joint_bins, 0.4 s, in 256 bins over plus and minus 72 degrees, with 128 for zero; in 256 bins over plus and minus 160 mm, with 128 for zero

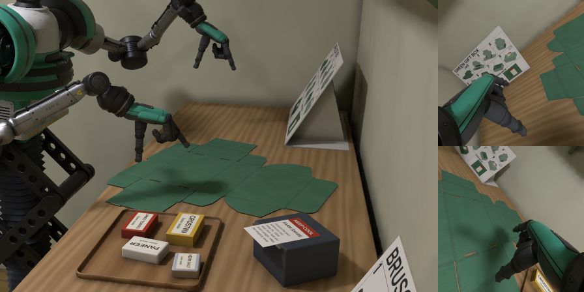R joints 7 55 -5 136 44 -64 18, 451 -206 102, 24 5 -97, 89 40 24, 72, tips 15 -12 123, 15 106 124, 6 43 75, -10 40 66, -21 39 60. L joints 47 56 -16 119 55 -98 33, 491 287 218, 0 0 -100, -100 0 0, 72, tips 15 12 123, 15 -106 124, 6 -44 74, -10 -40 66, -21 -39 60. Torso joints 269. Base. Camera 770 -1414 533, -14 94 -32, 99 16 2

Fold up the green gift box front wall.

126 128 130 129 130 123 130 190 128 128 128 128 128 128 128 128 128 128 128 128 128 128 128 128 128 128 128 128 128 128 190 128 128 128 128 128 128 128 128 128 128 128 128 128 128 128 128 128 128 128
